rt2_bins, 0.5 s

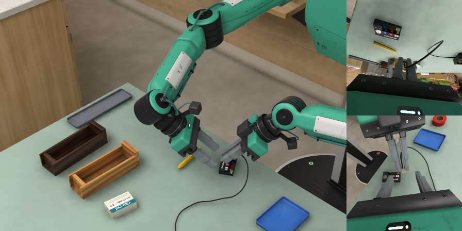R 690 36 93, -51 51 -69, 71 71 0, 56. L 664 62 90, 50 -48 -72, 70 71 0, 9. Camera 1359 808 1032, -46 -64 -62, -80 61 -4

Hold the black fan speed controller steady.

0 110 96 115 143 143 114 57 118 122 126 171 169 125 254
